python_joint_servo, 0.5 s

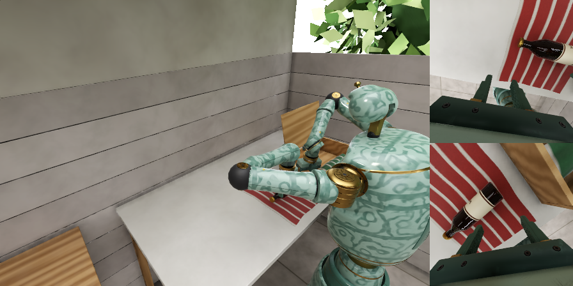R joints 125 14 -122 129 -110 72 -62, 348 -67 115, 11 -6 -99, -47 -88 0, 80. L joints 106 46 -96 141 123 -103 127, 325 158 155, 0 0 -100, 1 -100 0, 40. Torso joints 284. Base. Camera -126 902 827, 71 -55 -44, -64 -77 -5
right.servo_j([2.182, 0.243, -2.122, 2.253, -1.918, 1.251, -1.091])
right.gripper.move(0.080)
left.servo_j([1.849, 0.806, -1.681, 2.455, 2.154, -1.801, 2.214])
left.gripper.move(0.040)
torso.move(0.284)
base.move(0.000, 0.000, 0.000)

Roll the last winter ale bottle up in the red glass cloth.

right.servo_j([2.190, 0.353, -2.178, 2.342, -1.855, 1.141, -1.572])
left.servo_j([1.710, 0.656, -1.725, 2.397, 1.976, -1.774, 2.307])
